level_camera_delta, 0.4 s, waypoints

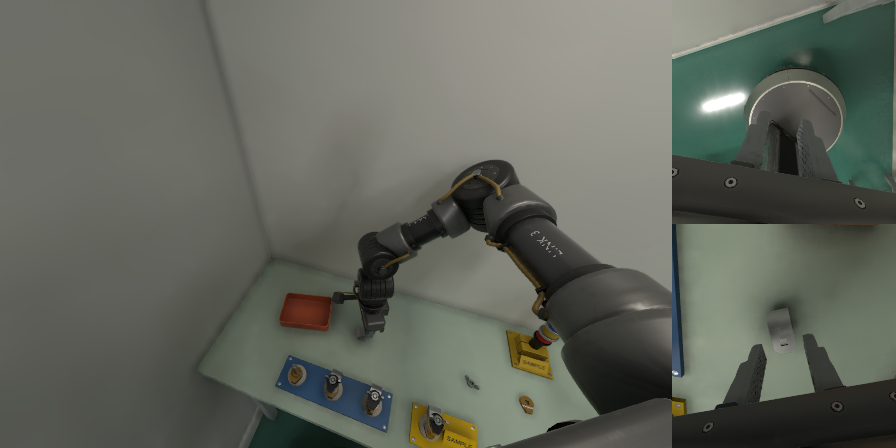R 88 693 336, 0 100 0, -13 0 99, 39. L -283 731 -1, 0 100 0, 74 0 67, 30. Base. Camera 749, 0 67 74, 100 0 0

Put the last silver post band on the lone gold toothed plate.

R500542499499501500461 L500500500 B500500500
